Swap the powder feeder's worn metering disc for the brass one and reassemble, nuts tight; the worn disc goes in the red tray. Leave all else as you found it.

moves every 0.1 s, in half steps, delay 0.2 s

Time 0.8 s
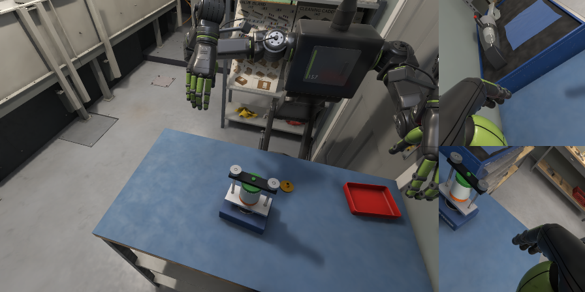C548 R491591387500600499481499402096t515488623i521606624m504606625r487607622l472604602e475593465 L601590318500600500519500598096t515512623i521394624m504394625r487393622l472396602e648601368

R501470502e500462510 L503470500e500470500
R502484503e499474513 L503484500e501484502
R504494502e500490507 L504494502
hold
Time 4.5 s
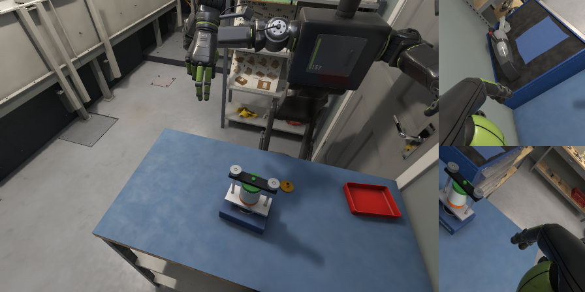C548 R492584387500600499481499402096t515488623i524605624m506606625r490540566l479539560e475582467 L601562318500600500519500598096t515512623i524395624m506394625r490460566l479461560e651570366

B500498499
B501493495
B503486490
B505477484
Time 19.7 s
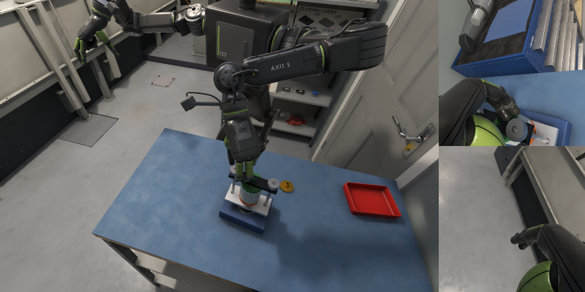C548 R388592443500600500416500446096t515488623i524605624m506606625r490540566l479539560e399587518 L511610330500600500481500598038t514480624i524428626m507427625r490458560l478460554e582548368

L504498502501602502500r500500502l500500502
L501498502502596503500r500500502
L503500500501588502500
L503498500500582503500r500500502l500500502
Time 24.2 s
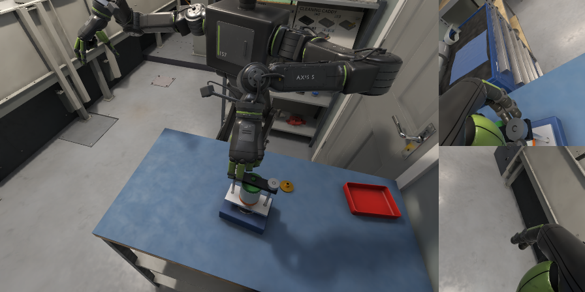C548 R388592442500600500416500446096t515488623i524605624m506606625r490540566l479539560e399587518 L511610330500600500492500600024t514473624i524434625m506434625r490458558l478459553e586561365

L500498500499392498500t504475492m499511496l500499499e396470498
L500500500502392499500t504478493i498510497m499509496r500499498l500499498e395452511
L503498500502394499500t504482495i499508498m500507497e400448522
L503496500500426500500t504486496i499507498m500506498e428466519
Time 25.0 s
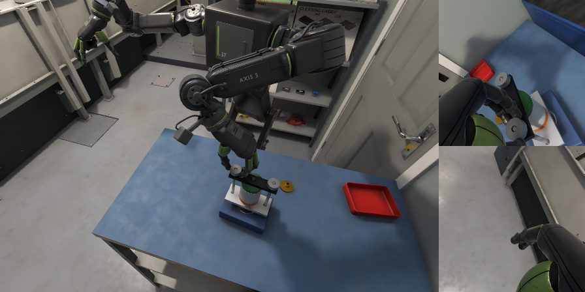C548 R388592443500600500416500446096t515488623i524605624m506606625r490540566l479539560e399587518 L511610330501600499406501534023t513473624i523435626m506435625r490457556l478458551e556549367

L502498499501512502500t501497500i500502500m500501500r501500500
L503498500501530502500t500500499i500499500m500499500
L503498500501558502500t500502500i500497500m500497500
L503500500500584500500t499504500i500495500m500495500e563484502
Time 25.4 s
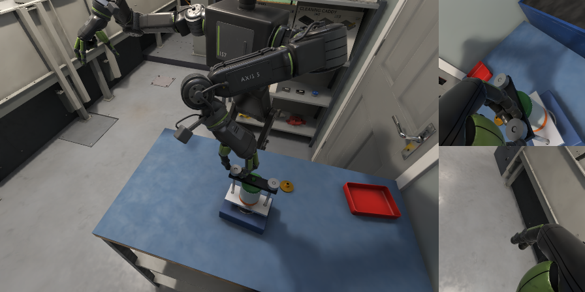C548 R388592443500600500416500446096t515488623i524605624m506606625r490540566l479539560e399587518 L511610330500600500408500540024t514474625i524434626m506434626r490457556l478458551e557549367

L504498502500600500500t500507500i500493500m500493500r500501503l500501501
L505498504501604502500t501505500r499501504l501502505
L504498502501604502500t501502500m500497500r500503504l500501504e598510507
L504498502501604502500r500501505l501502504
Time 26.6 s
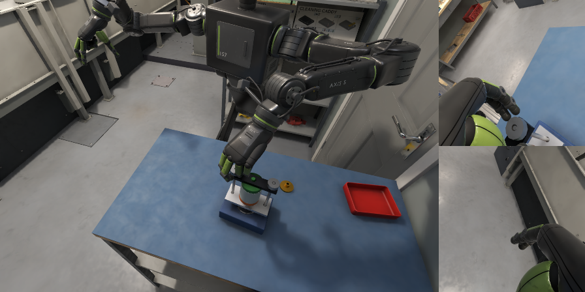C548 R388592442500600500416500446096t515488623i524605624m506606625r490540566l479539560e399587518 L512610330501600500581500559038t514479625i524427626m506426626r490459565l479461559e602558372

L501498502500584500500e471560476
L504500502500590500500
L503498500501598502500
L500498500501604502500
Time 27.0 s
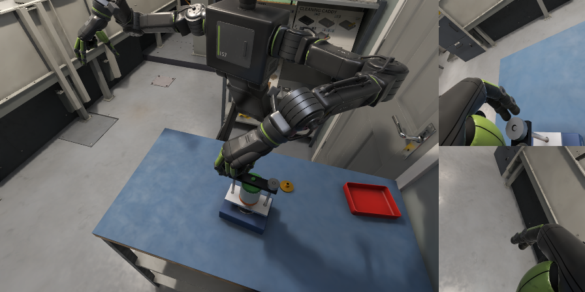C548 R388592442500600500416500446096t515488623i524605624m506606625r490540566l479539560e399587518 L512610330501600500600499502038t514479625i524427626m506426626r490459566l479461559e599567369

L500498503500606500500
L500498503498596501500e392494483
L501498504500556500500
L502496503499518498500
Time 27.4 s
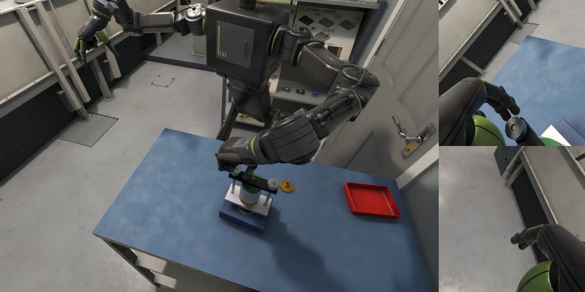C548 R388592442500600500416500446096t515488623i524605624m506606625r490540566l479539560e399587518 L512610330499600501573501432038t514479625i524427626m506426626r490459566l479461559e581571363

L506496501
hold
Lt501494500i500506500m500506500
hold
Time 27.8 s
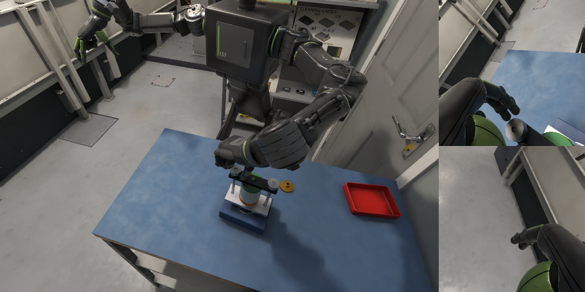C548 R388592443500600500416500446096t515488623i524605624m506606625r490540566l479539560e399587518 L512610330499600500561501421038t514479625i524427626m506426626r490459566l479461559e573570362

Lt500494500i500506500m500506500
Lt500494499i500504499m500504499
L502498503500496500500t502479494i499511497m500510496r500500498l500499498
L504498502500482500500t503467487i498517494m500515493r500500497l501500497
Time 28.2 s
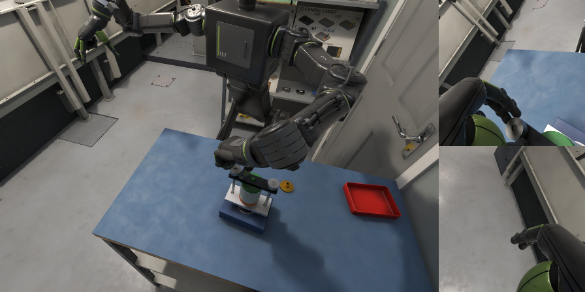C548 R388592442500600500416500446096t515488623i524605624m506606625r490540566l479539560e399587518 L511610330500600500561500421026t515474625i524433626m506433626r490459566l479461559e573570362

L503498500500462500500t504469488i498515495
L502498503499432498500t503473490i498514496m500513495r500500497l501499498
L502496503497408500500t503476492i498512497m499512496r500500497l501500498e595496521
L504496502498400501500t503480493i498510497m499509497l500500498
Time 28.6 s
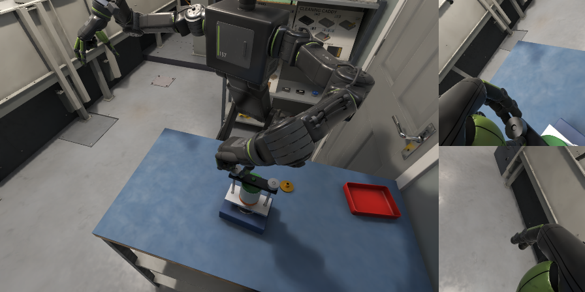C548 R388592442500600500416500446096t515488623i524605624m506606625r490540566l479539560e399587518 L512610330501600500577500436021t515471624i524435625m506434625r491459563l479461556e578570362

L503498500500400503500t502487496i498507498m500506498r499500497l500500498
L501498502500406503500t502491498i498505499m501504499l500500498e556484524
L501498502500412500500t501494499i499504499m501503499r500499497l500499498
L501498502500416500500t501495499i499503499r500499498
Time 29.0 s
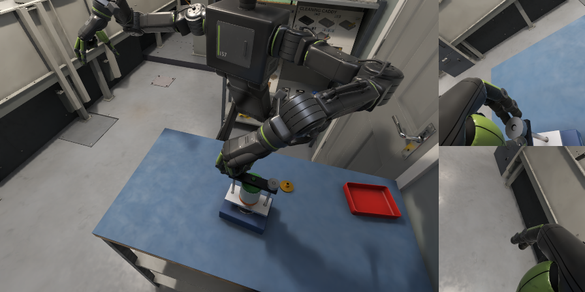C548 R388592443500600500416500446096t515488623i524605624m506606625r490540566l479539560e400587518 L512610330500600500600500504022t515471624i524434625m506434625r490459560l479460554e597569368

L501498502500416500500t501496499m500502499r500498499
L501498502500414500500t501496499i499503499r500499501l500500501
L501498502500410500500t501494498i499504499m499503499r500500502l500500502
L503498500500406500500t502489497i499506498m499506498r500500501l500500501
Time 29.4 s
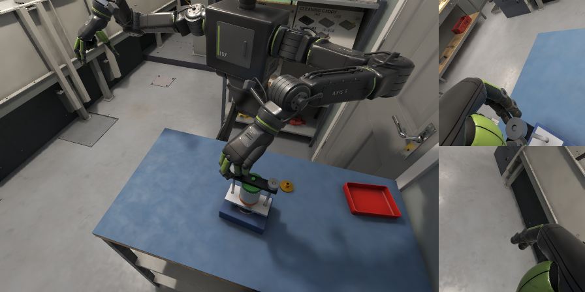C548 R388592442500600500416500446096t515488623i524605624m506606625r490540566l479539560e399587518 L511610330500600500578500563024t515473624i524433625m507433625r490458558l479460552e603565371

L502498499499402498500t502483495i499509498m499509497
L500498500499398498500t503476492i498513496m500512496r500499498l500499498
L500498500500394500500t502474491i498514496m500511496
L502498499500394500500t502475492i498512497r500499498e404474485
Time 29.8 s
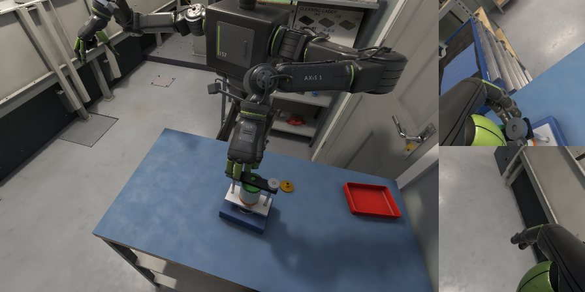C548 R388592442500600500416500446096t515488623i524605624m506606625r490540566l479539560e399587518 L511610330500600500518500598023t516472624i524434625m506435625r490458559l478460554e594561368

L502498499499394498500t502478493i498510497m500508497r499499498l500499499
L502498499499394498500t502481495i498508498m500506498e400470500
L502498499502396499500t502485496i499505499m500504499e399452513
L503498500500398500500t502489497i499504499m500502499e403456519
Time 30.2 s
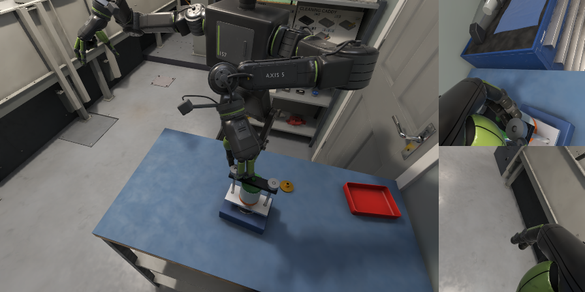C548 R388592443500600500416500446096t515488623i524605624m506606625r490540566l479539560e399587518 L511610330500600500442500582022t515472624i524436625m506436625r490457556l478458552e575557364

L503496500500430500500t502492498i500503499m500501499
L502496499501472502500t501494499i499502499m500501499l501501500
L504498499501494502500r500501501l501501501
Lt502492498i499504499m500504499r500501502e494496502
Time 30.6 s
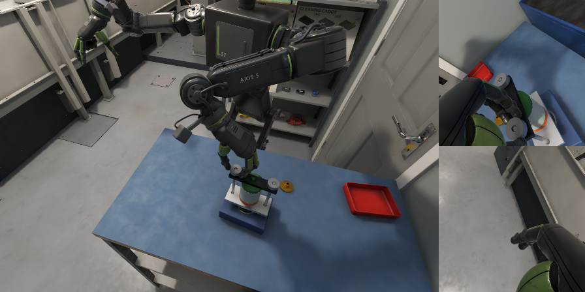C548 R388592443500600500416500446096t515488623i524605624m506606625r490540566l479539560e399587518 L511609330501600500406501535024t515472624i524434625m506434625r489457556l478458551e557550367

Lt503486497i499506499m500506499r500500501
Lt503484495i499507498m500506498r500500499
Lt503486496i499506498m500505498l500500499
L503498500500512500500t501495499i500502499m500502499r500500499
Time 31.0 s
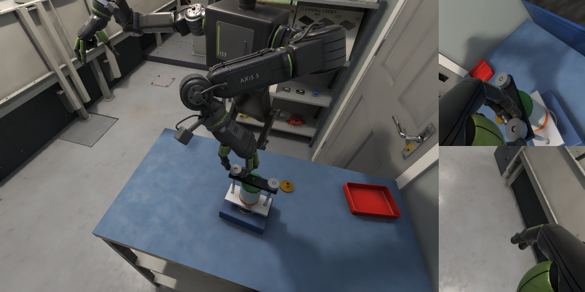C548 R388592443500600500416500446096t515488623i524605624m506606625r490540566l479539560e399587518 L511609330501600500406500534023t515473624i524435625m506434625r490457557l478459552e556549367

L503498500500530500500t500502500i500499500m500499500r500500501l500500501
L504498499501560502500t499504500i500497500m500497500l500500501
L504498499501588502500t499505500i500495500m500495500e570484502
L504498502501602502500t499506500i500494500m500493500r500500502l500500502
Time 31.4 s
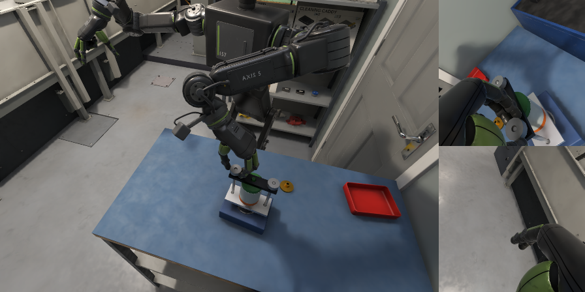C548 R388592443500600500416500446096t515488623i524605624m506606625r490540566l479539560e399587518 L511610330501600500413501549025t516474624i524434625m506434625r490458557l478459552e558549367

L504498502501604502500m500495500e592498506
L504498502501604502500t500502500r500503504l501502504
L504500502500604500500r500502504l501501503
L504500502500604503500r500501503l500500503e594530515
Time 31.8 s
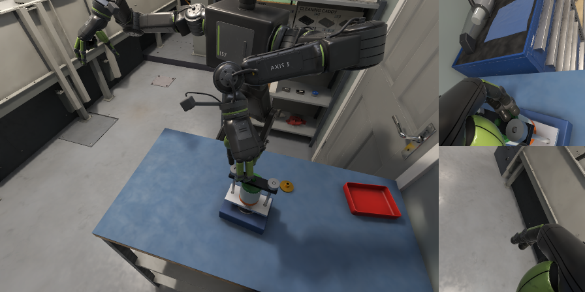C548 R388592443500600500416500446096t515488623i524605624m506606625r490540566l479539560e399587518 L511609330500600501471500596038t514480624i524428625m506427625r490458559l478459554e576547368

L504498502501604502500r500500502l500500502
L504498502501596502500r500500502
L503500500501586502500r500500502
L502498499500580503500r500500502l501500501
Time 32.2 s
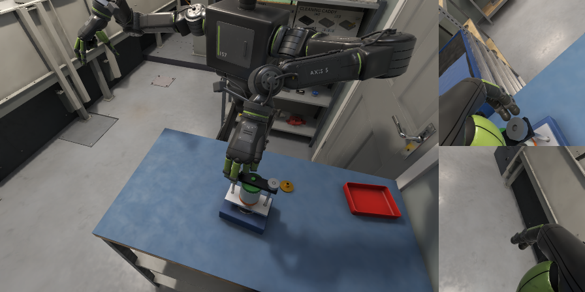C548 R388592442500600500416500446096t515488623i524605624m506606625r490540566l479539560e399587518 L511609330501600500547499588038t515480624i524427625m506427625r490460563l478460558e595553371

L502498499501578502500r500500502
L503498500501578502500
L501498502501580502500l500501501e486548483
L501498502501586502500e467562474
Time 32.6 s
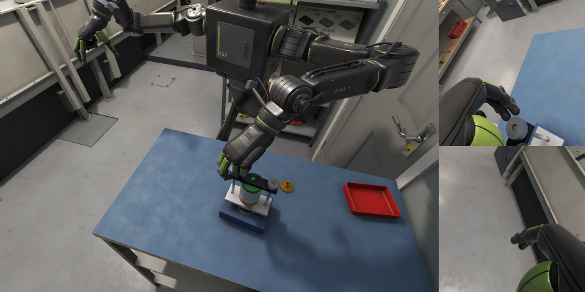C548 R388592442500600500416500446096t515488623i524605624m506606625r490540566l479539560e399587518 L512609330501600500589499546038t515480624i524427625m506427625r490460566l479460559e602559372

L503500500500592500500
L503500500500598500500
L501498502500602500500
L500498503500604500500
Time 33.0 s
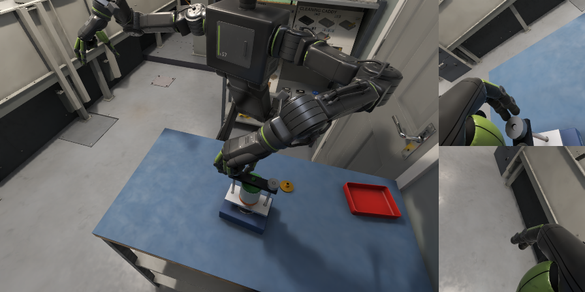C548 R388592442500600500416500446096t515488623i524605624m506606625r490540566l479539560e399587518 L512609330500600500598500481038t515480624i524427625m506427625r490460566l478461560e596569367

L500496503500592500500e391492481
L500496503500554500500
hold
L507500503499502498500
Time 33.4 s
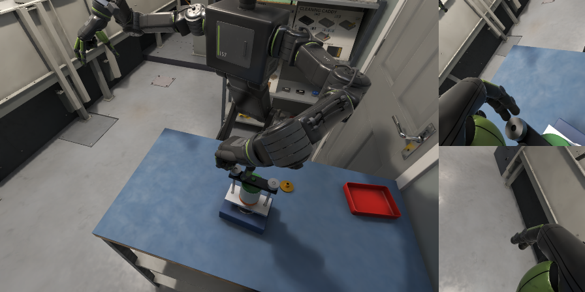C548 R388592442500600500416500446096t515488623i524605624m506606625r490540566l479539560e400587518 L511609330499600501563501423038t515480624i524427625m506427625r490460566l478461560e576570362

hold
L503498500t500495500i500504500m501505500
L500498500
Lt500495500i500504500m500505500
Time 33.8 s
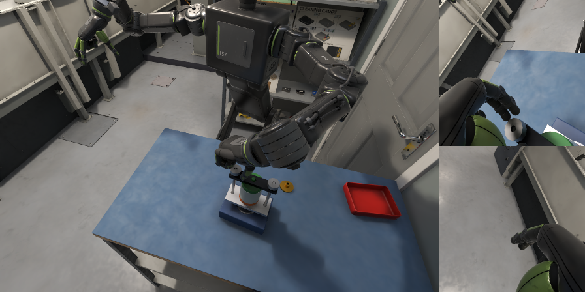C548 R388592443500600500416500446096t515488623i524605624m506606625r490540566l479539560e400587518 L512609330500600500561500421038t515480624i524427625m506427625r490460566l478461560e573570362

Lt500496500i500504500m500505500
L502498503500494500500t500498500i500501500m500501500
L504498502500480500500t502484496i499507498m500508497r500500498l501499499
L504498502500458500500t504466486i498516495m499516493r500500497l501500497
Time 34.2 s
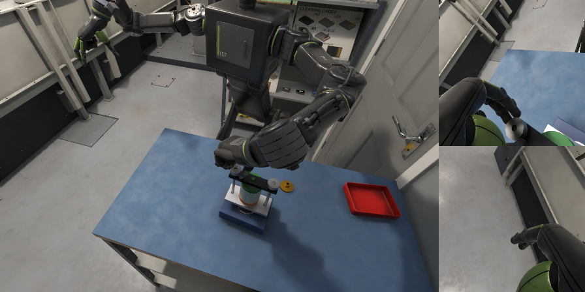C548 R388592442500600500416500446096t515488623i524605624m506606625r490540566l479539560e399587518 L511609330500600500562500422026t515474624i524433625m506433625r490460566l478461560e574570362

L504498502500428500500t505462482i498519493m499519491e578496513
L504498502498406501500t506461481i497520493m499520491r500500497l501500497
L502498503498400501500i497520493m499520491r500500497l501499497
L502498503500402500500t505467485i497518494m499518492
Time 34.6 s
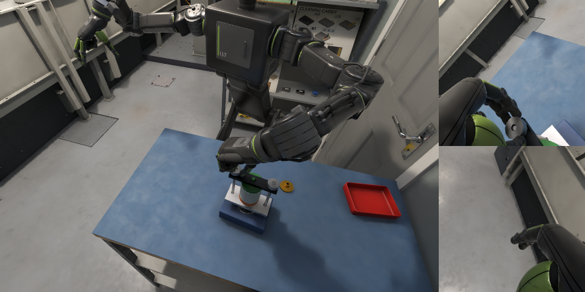C548 R388592442500600500416500446096t515488623i524605624m506606625r490540566l479539560e399587518 L512610330501600500588500452021t515470623i524434625m506434625r490460563l479461557e584570363

L501498502500406500500t504472489i498514496m499515494r500500497l500500498
L501498502498412501500t503479493i498511497m500512496r500499497l500500498e538480520
L501498502498416501500t502484495i498508498m500509497l500500498
L501498502500416500500t501489497i499507499m500507498r500499497l500499498
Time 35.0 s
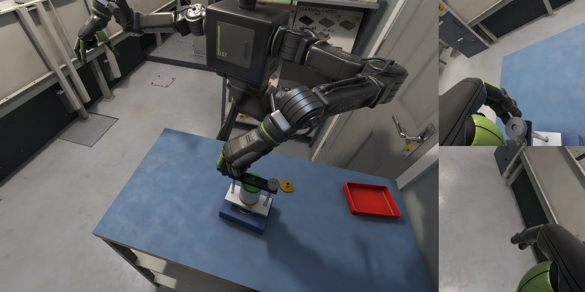C548 R388592442500600500416500446096t515488623i524605624m506606625r490540566l479539560e399587518 L512609330500600500597499522021t515470624i524434625m506434625r490460560l479460554e600568369

L501498502500414500500t500492498i499505499m500505499
L501498502500410500500t500492498r500499498l500499499
L500498500500406500500l500499499e455492481
L500500500500402500500t501488497i499507498m500507497r500498499
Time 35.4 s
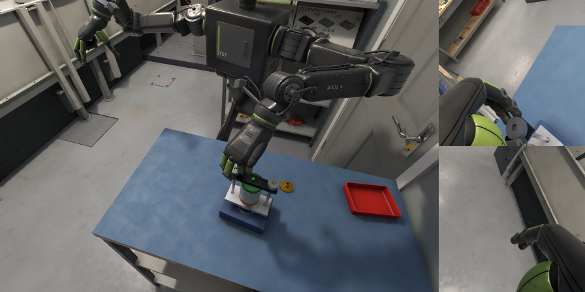C548 R388592442500600500416500446096t515488623i524605624m506606625r490540566l479539560e399587518 L512609330500600500565500576023t515471624i524434625m506434625r490459557l479459552e602564371

L500500500499398498500t501486496m500507497
L502498499499394498500t501485496i498508498m500507497e406466481
L502498499500394500500t502482495m500508497r499499500
L502498499502394499500t502481494i498508498e399472493
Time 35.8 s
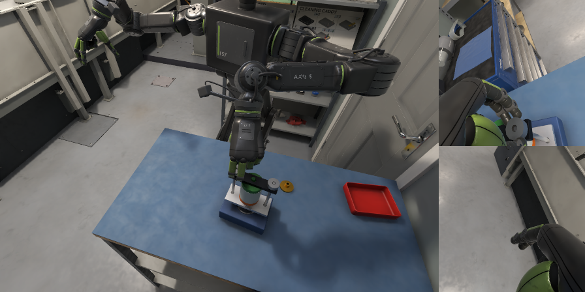C548 R388592442500600500416500446096t515488623i524605624m506606625r490540566l479539560e399587518 L511609330500600500496500600023t515472624i524434625m506435625r490457556l478459551e590562366

L503498500502394499500e395458503
L503498500499394498500e396448515
L503498500500400500500e403458519
L502496499500434500500
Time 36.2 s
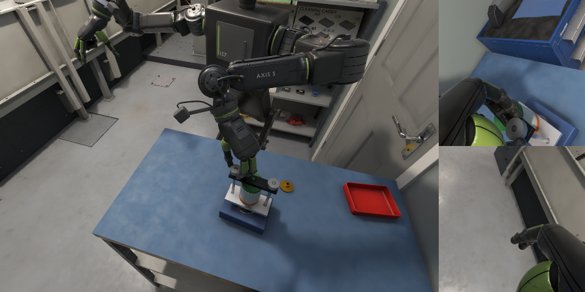C548 R388592442500600500416500446096t515488623i524605624m506606625r490540566l479539560e399587518 L511609330500600500426500567022t514472624i523435625m506435625r490457556l478459551e569554365

hold
Lt503483495
hold
Lt503487496i499506498m500507497
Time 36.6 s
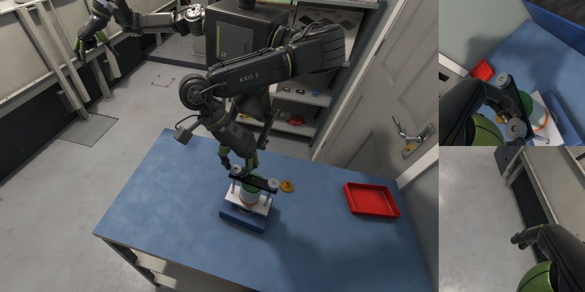C548 R388592442500600500416500446096t515488623i524605624m506606625r490540566l479539560e399587518 L511609330501600500406501534022t514472624i523434625m506434625r490457556l478459551e556549367

L503498500500514500500t501495499i500502499m500503499e507492503
L503498500500534500500t500501500i500499500m500499500
L504498499501562502500t499503500i500497500m500497500
L504498499501588502500t499504500i500495500m500495500e570484502
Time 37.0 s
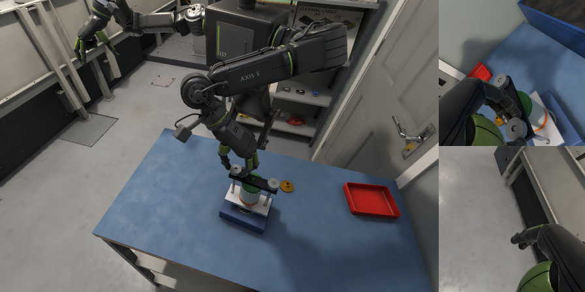C548 R388592442500600500416500446096t515488623i524605624m506606625r490540566l479539560e399587518 L511609330501600500409501541024t515472624i524434625m506434625r490457556l478459551e557548367

L504498502501600502500t499506500i500494500m500494500r500500503l501502502
L505498504500604500500t500506500r500502506l501502505
L504498502501604502500t501503500r500501504l500501504e596512508
L504498502501602502500r500502505l500501503
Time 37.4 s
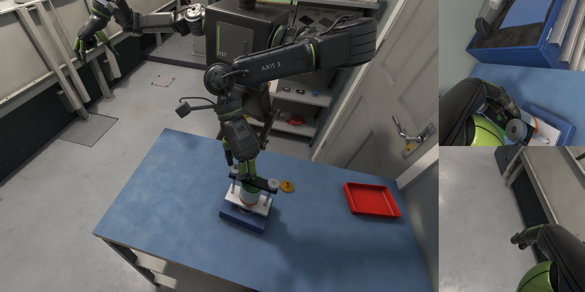C548 R388592443500600500416500446096t515488623i524605624m506606625r490540566l479539560e399587518 L511609330501600500453500588034t514478624i524428625m506428625r490457558l478460552e571546368

R503498500 L504498502501602502500r500502503l500500502
L504500502501602502500r500502503e581534514
L503500500500594503500r500501503l501500502
L503498500500586503500
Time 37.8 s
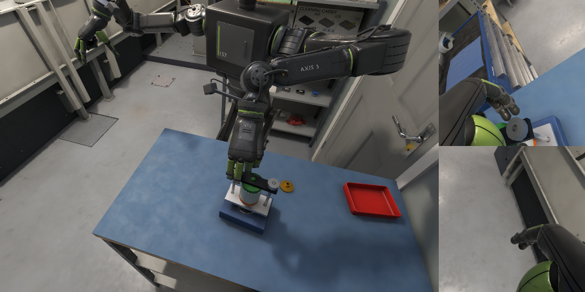C548 R388592442500600500416500446096t515488623i524605624m506606625r490540566l479539560e399587518 L511609330501600500529499596038t515480624i524427625m506427625r490460563l478461556e591550370

L503498500501582502500l500500502
L503498500501580502500l500500502
L503498500501580502500e500542490
L500498500501582502500e485554482
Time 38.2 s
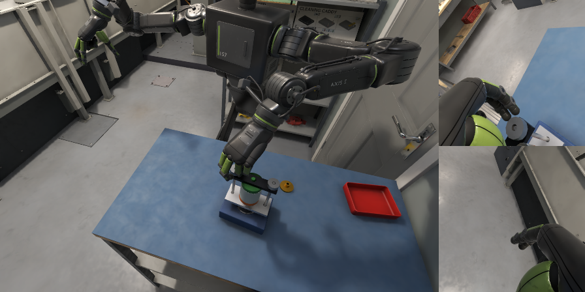C548 R388592442500600500416500446096t515488623i524605624m506606625r490540566l479539560e399587518 L512609330501600500581500558038t515480624i524427625m506427625r490460566l478461558e602557372

L503500500501586502500e464556474
L503500500500592500500
L501500502500600500500
L500498503500604500500
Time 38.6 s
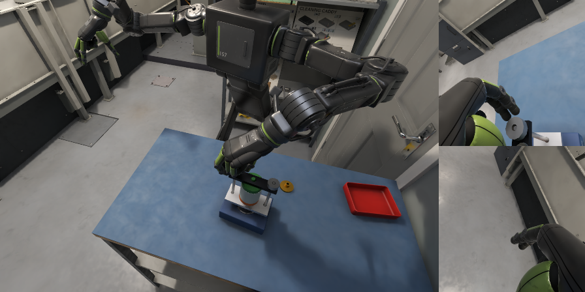C548 R388592442500600500416500446096t515488623i524605624m506606625r490540566l479539560e399587518 L512609330500600500599500490038t515480624i524427625m506427625r490460566l478461560e596569367

L500498503500604500500
L501496502500580500500
L501498502500538500500
L504498502499510498500
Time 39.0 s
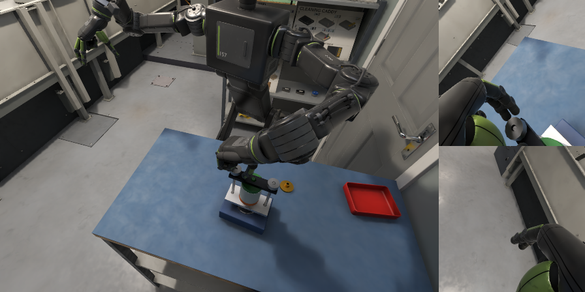C548 R388592442500600500416500446096t515488623i524605624m506606625r490540566l479539560e399587518 L512609330499600500572501431038t515480624i524427625m506427625r490460566l478461560e581571363

hold
hold
hold
Lt500496500i500504500m500505500
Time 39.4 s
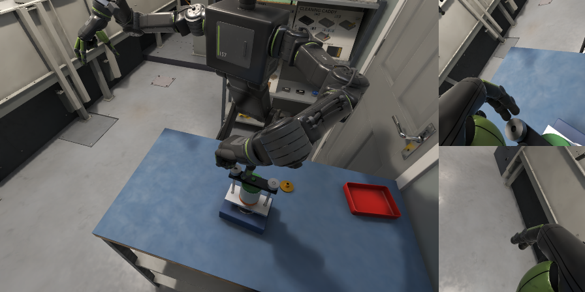C548 R388592443500600500416500446096t515488623i524605624m506606625r490540566l479539560e399587518 L512609330500600500565500424038t515480624i524427625m506427625r490460566l478461560e575571362

hold
Lt500496500m500505500
L504498502500496500500t500496500i500504500m500504500
L504498502500482500500i500504500
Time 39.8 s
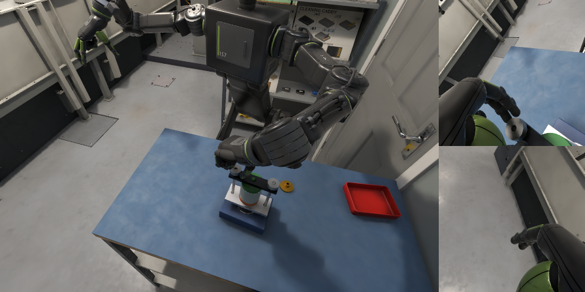C548 R388592442500600500416500446096t515488623i524605624m506606625r490540566l479539560e399587518 L512609330500600500565500424031t515476624i524430625m506431625r490460566l478461560e575571362

L502498503500464500500t500501500i500499500m500501500e542498507
L503498500498436501500t501488497i499504499m500507498r500499499l501500499
L504498499498410501500t503470489i498513496m499515494r500500497l501500497
L504498502500400500500t506456478i497522492m499522489e587490527
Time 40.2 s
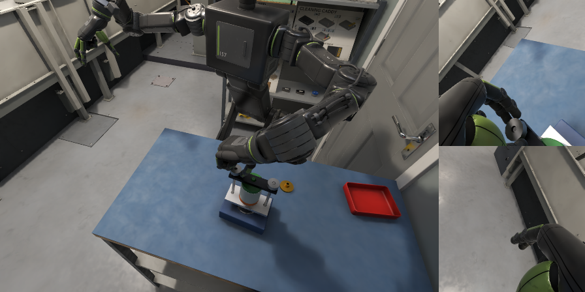C548 R388592442500600500416500446096t515488623i524605624m506606625r490540566l479539560e399587518 L512609330501600500579500439027t515475624i524433625m506433626r490460566l478461560e579570363

L504498502500402500500t505462482i498520493m499521490r500500497
L502498503498406501500t504464483r500500497l501500498
L501498502498410501500t504469486i498517494m499518492l501499498
L501498502498414501500t503476491i498513496m499515494r500500497l501499498
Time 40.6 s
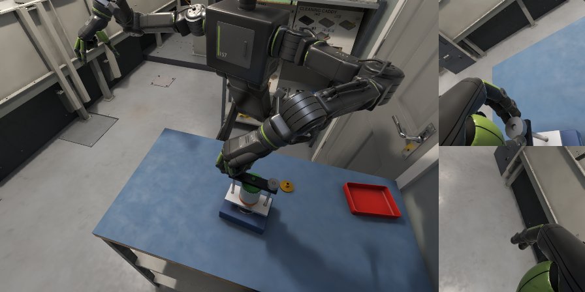C548 R388592442500600500416500446096t515488623i524605624m506606625r490540566l479539560e399587518 L512609330501600500599499515021t515470623i524434625m507434625r490460562l479461556e600568369

L501498502500414500500t502484495i498509498m499511496r500500497l500500498
L501498502500412500500t502489497i499506498m500508497l500500498e489476498
L501498502500408500500t501493498i499504499m500506498r500499497l500500498
L501498502500404500500t501497499i499503499m500504499l500499498
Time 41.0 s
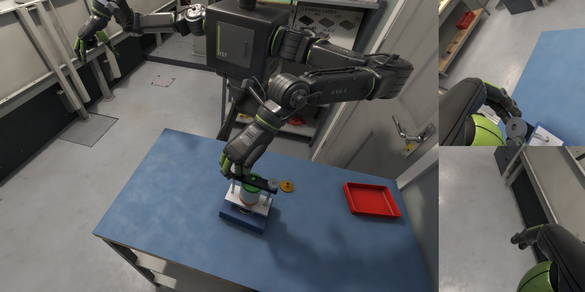C548 R388592442500600500416500446096t515488623i524605624m506606625r490540566l479539560e399587518 L512609330500600500575500566022t515470623i524434625m506434625r490460560l479460554e603566371

L500498500500398500500m500505499
L500498500499396498500t501491498i499506499m500507498r500498500e415474477
L503498500499396498500t501481495i498509498m499510496l500499500
L503498500499396498500t503471489i498514496m499515494r499498500e404482485
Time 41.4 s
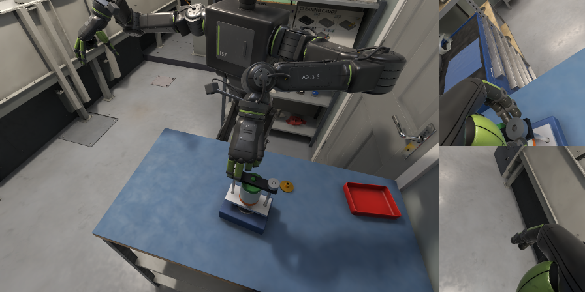C548 R388592442500600500416500446096t515488623i524605624m506606625r490540566l479539560e399587518 L511609330500600500511500599024t516473624i524434625m506434625r490459557l479459552e593561367

L501498502500396500500t503472490i498513496m499513494r499499499e402476493
L503498500500398500500t502478493i499510497m500511496l500500499e399456505
L502498499499398498500e398446518
L502496499499404498500t501483495i499508498m500509497r500499499l500500499e409468517
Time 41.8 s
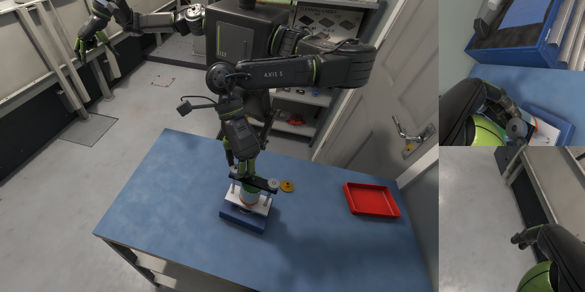C548 R388592442500600500416500446096t515488623i524605624m506606625r490540566l479539560e400587518 L511609330500600500438500578021t516471624i524435625m506435625r490457557l478458552e573556364

L503496500500440500500t501488497i499505499m500506498
L503498500500478500500t502491498i499504499m500505498
Lt502494499i499503499m500504498
Lt502495499i499502499r500501500l501500501
